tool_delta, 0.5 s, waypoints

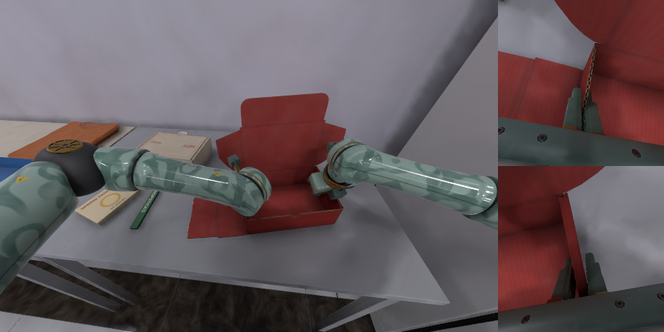R 230 404 350, 9 92 39, 98 -14 11, 15. L -15 408 339, -6 79 61, 99 -3 13, 2. Base. Head 0 40. Camera 443, 0 65 76, 100 0 0

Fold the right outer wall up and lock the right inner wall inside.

R500502498492499497499 L500500501501500501498 B500500501
